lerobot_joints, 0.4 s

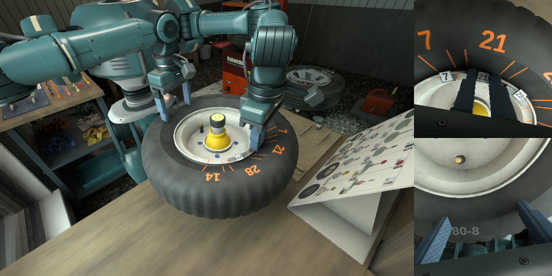R joints 100 14 -87 113 -79 92 -102, 323 16 228, 0 0 -100, 36 -93 0, 90. L joints 97 20 -92 68 -84 93 -111, 558 104 216, -1 0 -100, 35 -94 0, 19. Torso joints 436. Base. Camera 780 -166 526, -64 39 -66, 56 83 -6
{"right_j1.pos": 99.7, "right_j2.pos": 13.7, "right_j3.pos": -86.7, "right_j4.pos": 112.5, "right_j5.pos": -79.1, "right_j6.pos": 91.6, "right_j7.pos": -101.7, "right_grip.pos": 82, "left_j1.pos": 96.9, "left_j2.pos": 19.9, "left_j3.pos": -91.7, "left_j4.pos": 68.3, "left_j5.pos": -84.0, "left_j6.pos": 93.3, "left_j7.pos": -110.7, "left_grip.pos": 17, "t1.pos": 436.0, "forward.pos": 0.0, "left.pos": 0.0, "turn_left.pos": 0.0}

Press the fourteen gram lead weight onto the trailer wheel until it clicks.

{"right_j1.pos": 99.7, "right_j2.pos": 13.7, "right_j3.pos": -86.7, "right_j4.pos": 112.5, "right_j5.pos": -79.2, "right_j6.pos": 91.6, "right_j7.pos": -101.7, "right_grip.pos": 82, "left_j1.pos": 96.9, "left_j2.pos": 19.9, "left_j3.pos": -91.7, "left_j4.pos": 68.2, "left_j5.pos": -84.0, "left_j6.pos": 93.2, "left_j7.pos": -110.8, "left_grip.pos": 27, "t1.pos": 436.2, "forward.pos": 0.0, "left.pos": -0.1, "turn_left.pos": 0.0}
